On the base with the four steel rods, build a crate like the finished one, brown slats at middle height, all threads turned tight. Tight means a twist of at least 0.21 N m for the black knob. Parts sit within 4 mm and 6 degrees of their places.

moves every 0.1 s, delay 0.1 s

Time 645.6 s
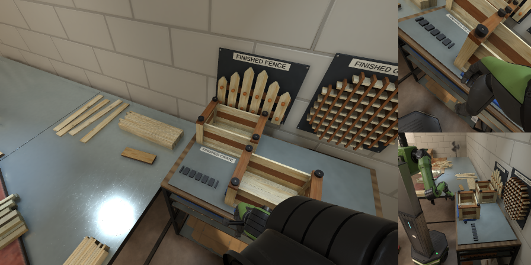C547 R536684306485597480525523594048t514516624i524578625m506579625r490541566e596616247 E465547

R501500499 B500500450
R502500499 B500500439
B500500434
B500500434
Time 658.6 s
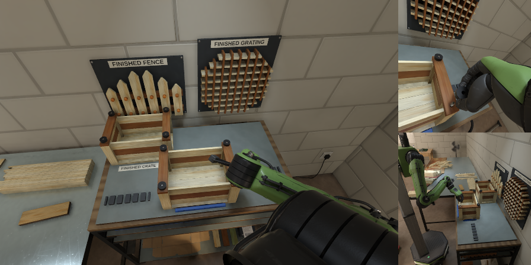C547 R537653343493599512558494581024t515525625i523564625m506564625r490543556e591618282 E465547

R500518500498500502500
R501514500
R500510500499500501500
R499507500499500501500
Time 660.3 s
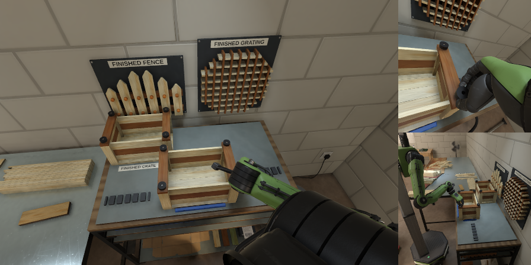C547 R537664343489599508555500583024t515525624i524564625m506564625r490543556e592619277 E465547

hold
hold
R499501500
R499503500499500500500
R499504499
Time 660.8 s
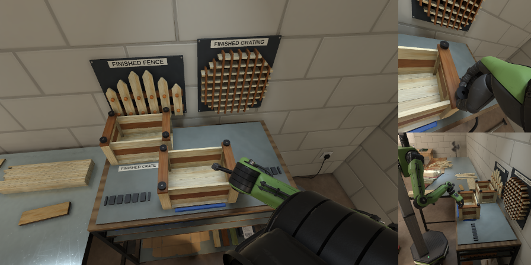C547 R537665343489599507555500584024t515525624i524564625m506564625r490543556e591620276 E465547

R500503499500499500500
R500502500
hold
R499500499
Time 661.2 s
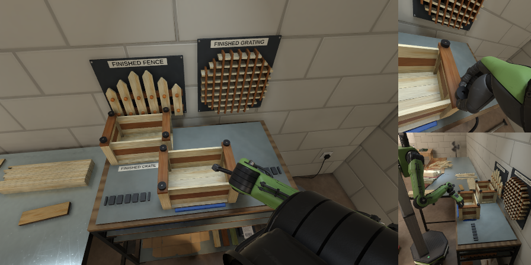C547 R538666343489599507554500584024t515525624i524564625m507564625r490543556e591619276 E465547

hold
hold
R500500500498502498500t502513498
R499501501496503496500
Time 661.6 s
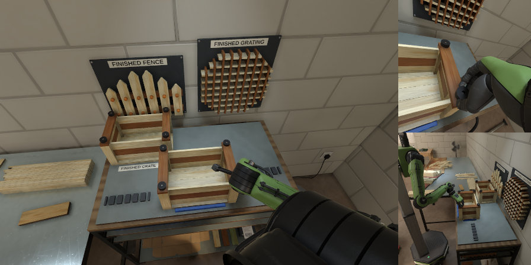C547 R537666343490599506555500584024t515525624i524564625m507564625r490543556e590620276 E465547

R499501501495505496500
R499501500495508498500
R500501500497511500500
R500501499498514502500
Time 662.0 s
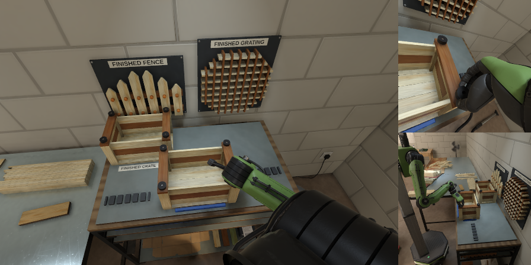C547 R537666343493600501564504577024t515525624i524564625m507564625r490543556e584626278 E465547

R500501499498515502500
R500501500498514501500
R500501500498510501500
R500501499499507501500
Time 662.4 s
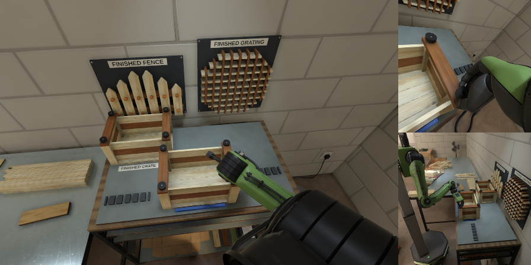C547 R537666343492600500577507564024t515525624i525564625m507564625r490543556e579628280 E465547

hold
hold
Rt502510498i499496499m499494498
Rt500503500i500499500m500498500
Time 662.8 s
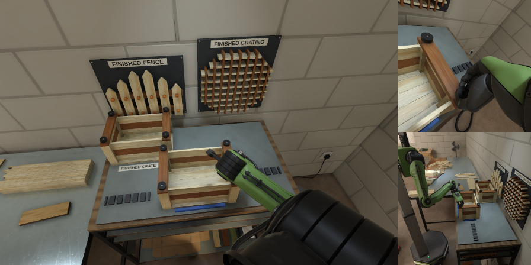C547 R537666343491600500579507561024t515525625i525564625m507564625r490543556e578629280 E465547

Rt500499500i500501500m500501500
Rt500498500i500502500m500502500
Rt500497500i500503500m500503500
Rt500496500i500504500m500504500
Rt500491500i500511500m500512500r500499504
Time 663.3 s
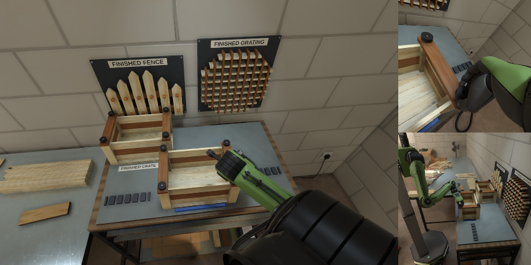C547 R537666342491600500579507561030t515522625i525567625m506567625r490543556e578629280 E465547

Rt500494500i499510500r500499505
Rm500507500r500499505
Rr500499506
Rr500499505
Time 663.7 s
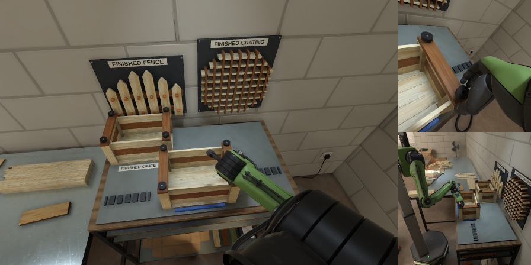C547 R537666342491600500579507561047t515515625i524577625m506578625r490541561e578629280 E465547

hold
R500498500
R500493500500501499500r500500501
R500488500500500499500
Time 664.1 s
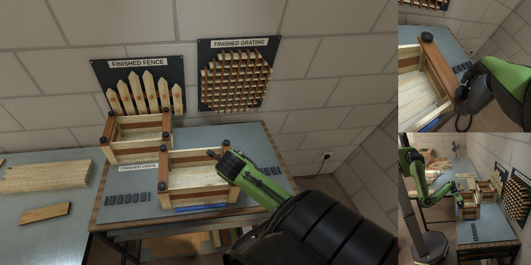C547 R537666342491600500579507561048t515515625i524578625m506578625r490540565e578629280 E465547

R499487497500498498500
R499489493500496498500
R499491487499493498500
R499494481497491498500
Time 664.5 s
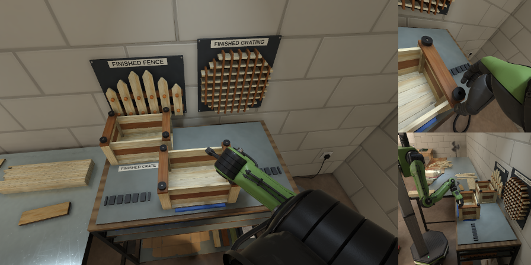C547 R537661341493600500577505563048t515515625i524578625m506578625r490540566e579628281 E465547

R499495478496490498500
R498495479497489498500
R498496483497491499500
R499497488498494499500
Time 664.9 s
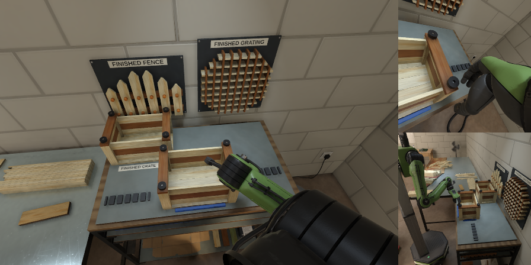C547 R537658332497600494566506575048t515515625i524578625m506578625r490540566e583627276 E465547

R499499494
hold
hold
hold
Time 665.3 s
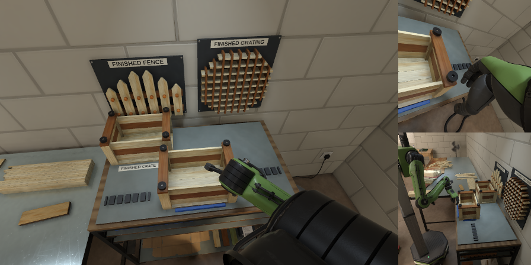C547 R537658329498600493563507577048t515515625i524578625m506578625r490540566e583627275 E465547

Ri500501500
R500500499500499500500t516507500i501511500m500505501r500500501
Rt541527493i502533495m500520502r500499516
R500500500500500500500t552549478i502550483m499544497r497525548
Rt536564461i502548476m498558484r493577547
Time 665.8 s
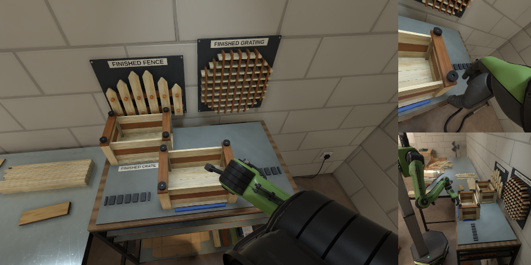C547 R537658329498600493563507577051t556539619i526610620m506600628r490540588e583626275 E465547

Rt500566455i500528482m498548480r493598516
Rt485543469m499527484r496574487
Rt488517489i500506494m500508493
Rt494501502i501500500m500494504r500510491
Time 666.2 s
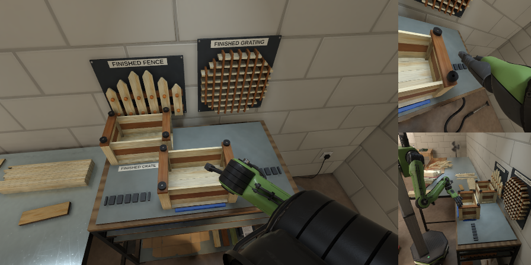C547 R537658329498600493563507577027t560602575i526639602m505648608r483638604e583627275 E465547

Rt496492510i502493507m500448520r501478513
Rt489486515i502478517m500404497r505423512
Rt481481515i502474517m501407456r507400474
Rt479485509i501481511m502447442r505429444
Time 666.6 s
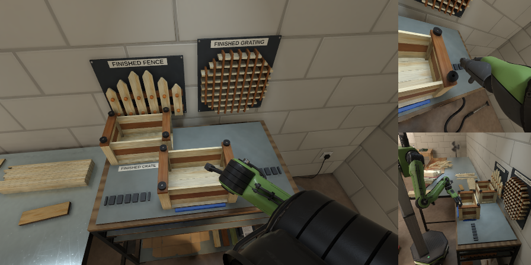C547 R537658329498600493563507577000t547588591i528621616m505552606r488563613e583627275 E465547

Ri500489505r503475446
Rt494496500
Rt499497502m500500493r500500492
Rt500498501m500501495
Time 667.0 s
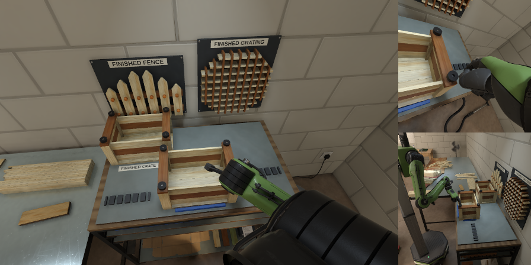C547 R537658329498600493563507577000t533580594i529610621m506539567r490538559e583626275 E465547

R499505501499502500500
R498510502497504501500t500499499
R498514500497504501500t499500499
R499515496498502501500
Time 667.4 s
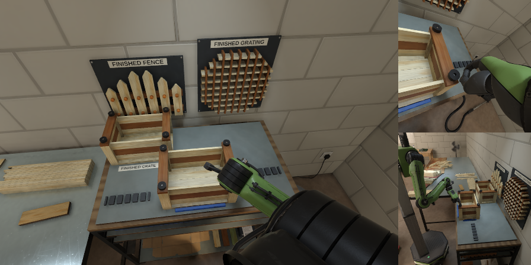C547 R536661330497599490566509575000t533578594i528610621m506540564r490537559e581628275 E465547

R500513489499496502500
R501509485500491502500
R501505488500493501500
R500502495500497501500
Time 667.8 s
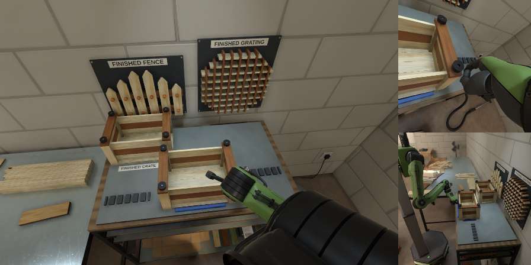C547 R537666325495599488560512579000t532578594i528610621m506540564r490537559e584627269 E465547

hold
hold
hold
hold
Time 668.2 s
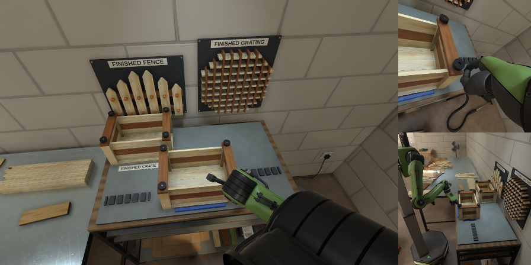C547 R537666325495599488559512580000t532578594i528610621m506540564r490537559e585626268 E465547

R499499511500505499500
R497499522500508498500
R492499523500504499500
R489499515500497500500
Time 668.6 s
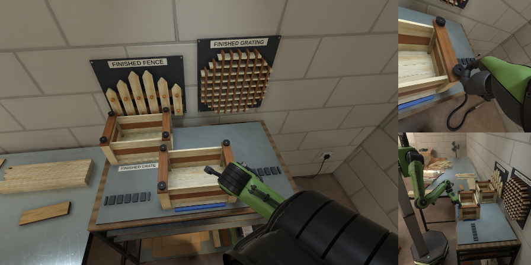C547 R535666331495599489565512575000t532578594i528610621m506540564r490537559e579630273 E465547

R495499501500496501500
R503499488
R505499482500497501500i500499501
R502499480500493501500i499498501
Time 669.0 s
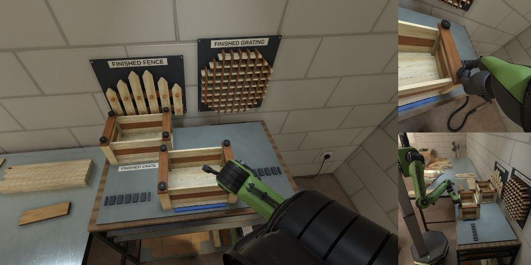C547 R534666329495599488561513579000t532578594i529614619m506540564r490537559e581629271 E465547

R498499482500490502500
R493499485500488502500i500494502
R489499491500488502500i502494503
R487499499501490502500i503495502
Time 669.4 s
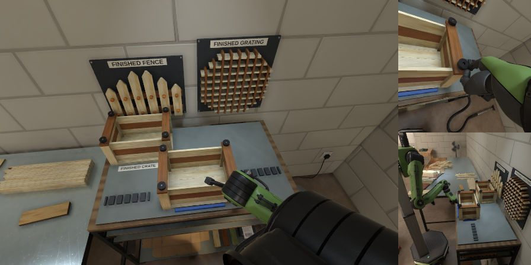C547 R533665323495599487548514587000t532578594i525610621m506540564r490537559e584627267 E465547

R487500507501493502500i503497502
R488501513500497501500i504500500
R492501516500502500500i505501500
R497500518500505499500i505506498
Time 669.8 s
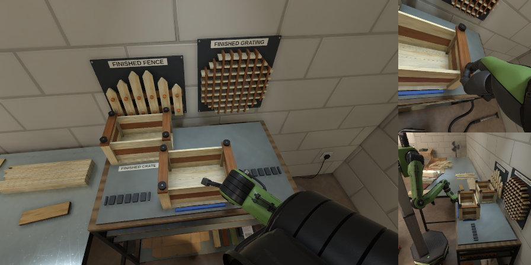C547 R529665327494599487545514588000t532578594i528601625m506540564r490537559e581630268 E465547

R503500517500508498500i504509497
R507501514500511498500i502510496
R510501509500512498500i501508497
R512500502500510498500i499505498
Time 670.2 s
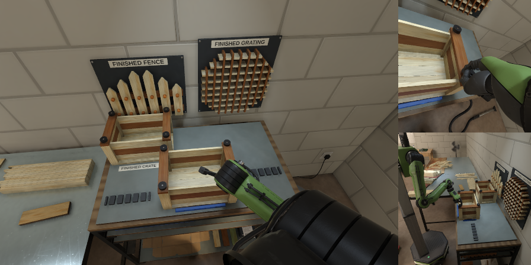C547 R531666332494599488555513583000t532578594i534608622m506540564r490537559e578631272 E465547

R511499494500507499500i498502499
R509499489i497501500
R506499484500498500500i496499501
R502499482500494501500i496498501
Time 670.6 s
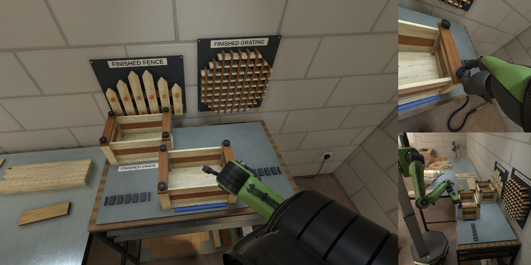C547 R535666329495599488560512579000t532578594i532617618m506540564r490537559e581629271 E465547

R498500482500490502500i495495502
R493499486500488502500
R489499492500488502500i500494502
R487499499500490502500i501495502
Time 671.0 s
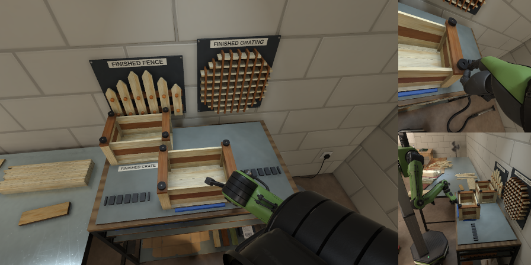C547 R533665323495599487548514587000t532578594i523613620m506540564r490537559e584627266 E465547

R486500507i505495502
R487500513i506497501
R491501517500501500500i506500500
R496501519500504499500i504502500
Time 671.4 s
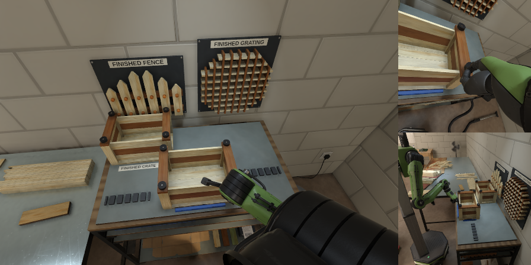C547 R530665327494599487545514588000t532578594i527600624m506540564r490537559e581630269 E465547

R502501518500508499500
R507501515500511499500i501509498
R511501509500511498500i501511496
R513501502500510498500i500512496
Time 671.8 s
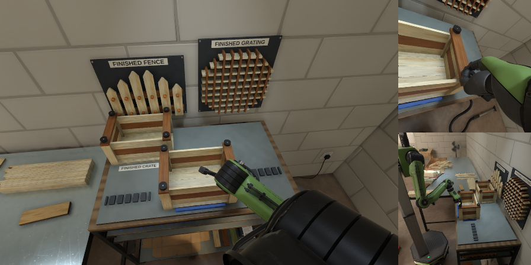C547 R531665332494599488556513582000t532578594i533605623m506540564r490537559e578631273 E465547

R512500494500507498500
R510500488500504499500i497504499
R506500484500499500500i496501500
R502499481500494501500i495500501
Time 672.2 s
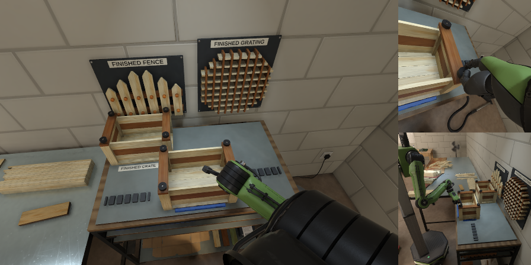C547 R535666329495599488560512579000t532578594i533619617m506540564r490537559e581629271 E465547

R498499482500491502500i494498501
R493499485500489502500i496493503
R489499492500488502500i499491504
R487499498500489502500i500490505
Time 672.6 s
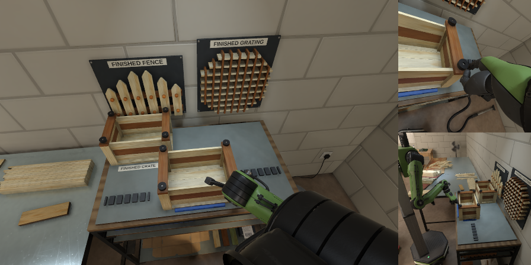C547 R533665323495599487548514586000t532578594i522617618m506540564r490537559e584627267 E465547

R485500507i503491504
R486500513i504493503
R491501517500501500500i506498501
R497501519500505499500i505500500
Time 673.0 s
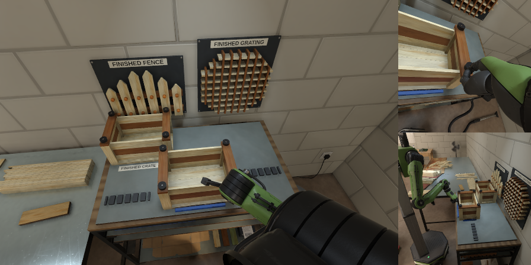C547 R530665327494599487545514588000t532578594i524600625m506540564r490537559e581630269 E465547

R502501518500508499500i505506498
R506501515500510499500i505511496
R510501510500511498500i503513496
R513502504500510498500i502513496
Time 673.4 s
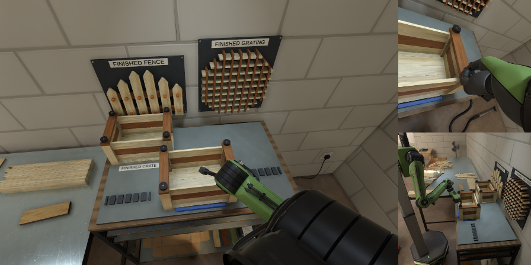C547 R531665332494599488556513582000t532578594i534601623m506540564r490537559e578631273 E465547

R514501495500508498500
R513500487i497506498
R508499483500501500500i495502500
R504499483500498500500i494500500
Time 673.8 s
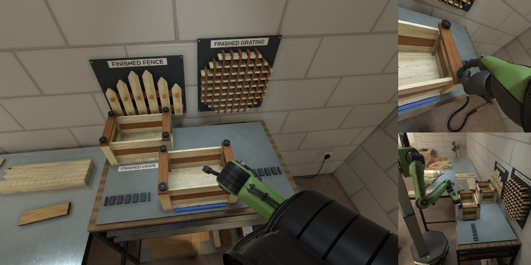C547 R535666329495599489561512578000t532578594i534617618m506540564r490537559e581629271 E465547

R503499485500497500500i495499501
R503500488i494497502
R502500493500499500500i496493503
Ri499493503
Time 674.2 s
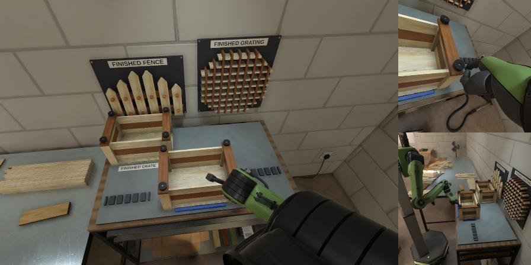C547 R536666324495599488559512580000t532578594i528616619m506540564r490537559e585627268 E465547

Ri502495502
R499500500
hold
hold
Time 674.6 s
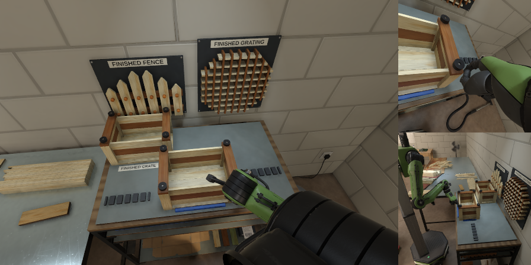C547 R536666324495599488558513580000t532578594i529610621m506540564r490537559e585626268 E465547

R497500494500494501500
R493500489500488502500
R489499492500486503500
R485500499500487502500
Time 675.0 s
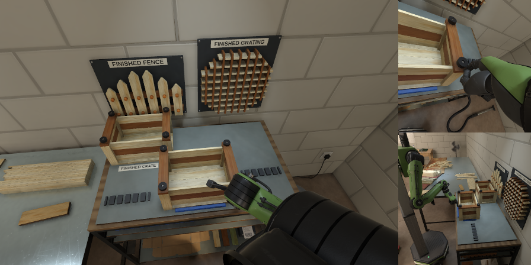C547 R534665321494599487547514587000t532578594i529610621m506540564r490537559e587625265 E465547

R483500509500492502500
R485500517
R493500521500504499500
R501500521500510498500
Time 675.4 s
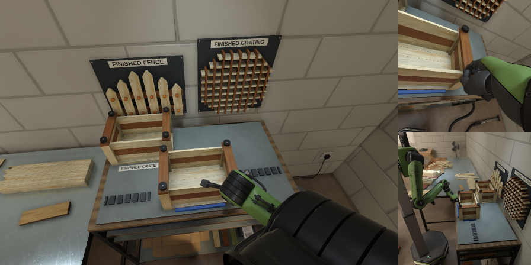C547 R528665326494599487541514590000t532578594i529610621m506540564r490537559e582629266 E465547

R506500517500512498500
R509500512500513498500
R512500506500512498500
R513500501500510498500i497502499
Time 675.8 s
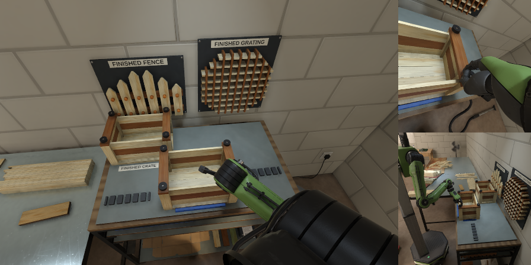C547 R531666333495599488557513581000t532578594i532609621m506540564r490537559e578631273 E465547

R512500494500507498500
R510500487i496500500
R506500483500499500500i497498501
R502499481500494501500
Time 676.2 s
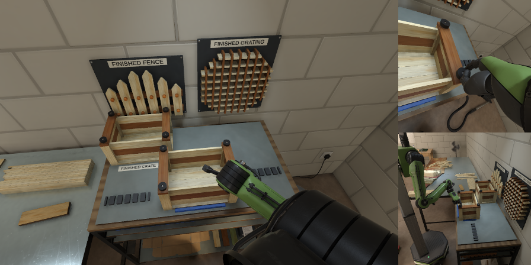C547 R535666329495599488561512578000t532578594i528614620m506540564r490537559e581629271 E465547

R497499482500490502500
R493499486500488502500i501495502
R490500493500488502500i501496502
R489500499500490502500i502497501
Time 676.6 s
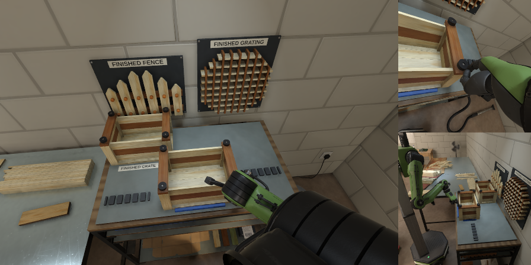C547 R534665324495599487550514585000t532578594i525609622m506540564r490537559e584627267 E465547

R488500507i504499500
R488500513i505501500
R493501516500502500500i504503499
R498501518500505499500i503504499
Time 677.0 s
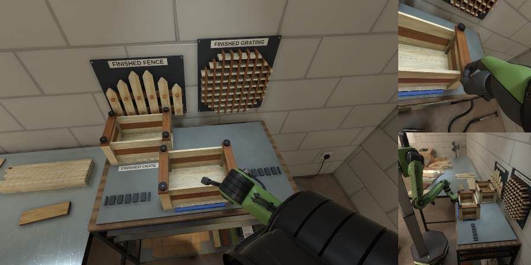C547 R530665326494599487545514588000t532578594i527602624m506540564r490537559e582629267 E465547

R503501517500509499500i503510497
R507501514500511498500i501511496
R511501508500511498500i500511496
R513500502500511498500i499506497
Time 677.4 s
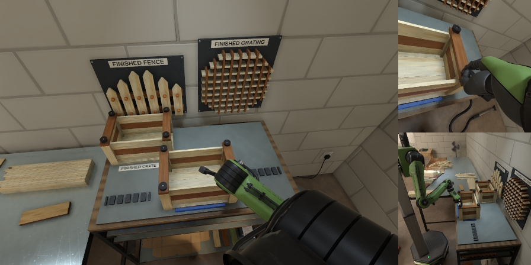C547 R531666332494599488555513582000t532578594i533609622m506540564r490537559e578631272 E465547

R512499494500508498500i498503499
R509499489i497500500
R506500486500500500500i497500500
R504500486500497500500
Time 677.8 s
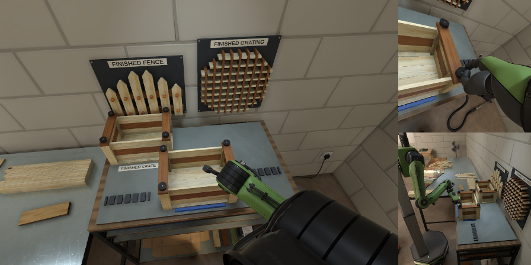C547 R535666329495599488562512577000t532578594i529615619m506540564r490537559e581629272 E465547

R504500486500497500500i499498501
R503500488500498501500i500496502
R501500493
hold
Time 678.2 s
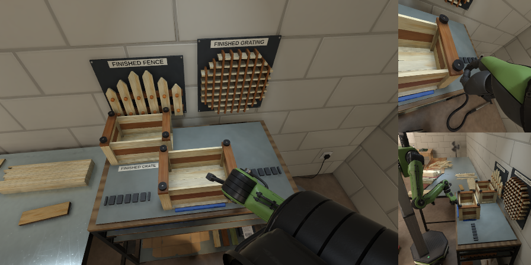C547 R536666324494599489559513579000t532578594i529611621m506540564r490537559e585627268 E465547

hold
hold
hold
R499500503
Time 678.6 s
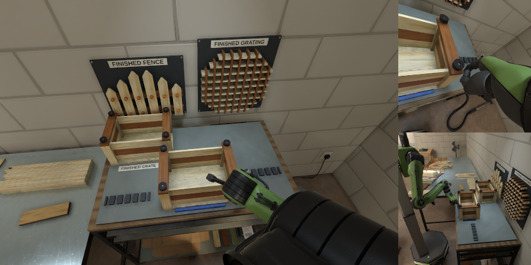C547 R536666324495599488560513579000t532578594i529610621m506540564r490537559e585627268 E465547

R497500504500498500500
R494499499500493501500
R491499493500489502500
R489499494500488502500
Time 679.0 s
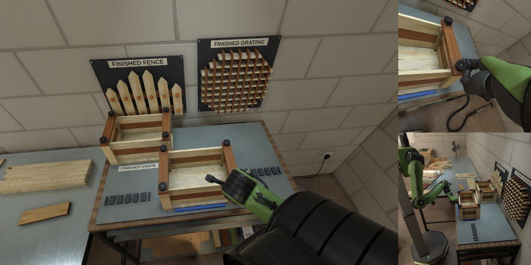C547 R534666324495599488552513584000t532578594i526611621m506540564r490537559e585627267 E465547

R488499499500490502500i503499500
R487500507501493502500
R488500513500497501500
R492501517500502500500i505504499
